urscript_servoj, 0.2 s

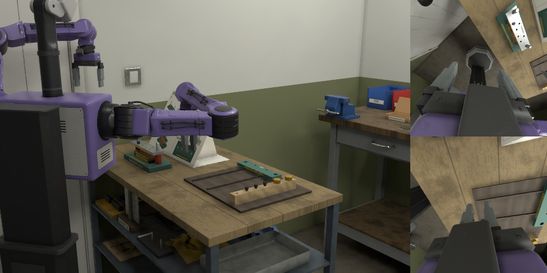R joints 76 87 111 126 -48 -117 31, 394 -345 133, 1 0 -100, 73 -68 1, 26. L joints 151 20 54 86 1 -110 83, 461 89 361, 0 0 -100, 0 -100 0, 94. Torso joints 751. Base. Camera -1212 -800 621, 94 23 -26, 23 -97 -1
servoj([1.3244, 1.5130, 1.9331, 2.2006, -0.8361, -2.0412, 0.5493]) # right
rq_move(183) # right
servoj([2.6326, 0.3540, 0.9420, 1.5076, 0.0148, -1.9252, 1.4494]) # left
rq_move(0) # left
set_torso([0.751])
set_base([0.000, 0.000, 0.0000])

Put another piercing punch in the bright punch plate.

servoj([1.3401, 1.8405, 1.8779, 2.2581, -0.8405, -1.9445, 0.2389]) # right
servoj([2.6332, 0.3543, 0.9420, 1.5088, 0.0136, -1.9243, 1.4495]) # left
set_base([0.000, 0.000, 0.0002])
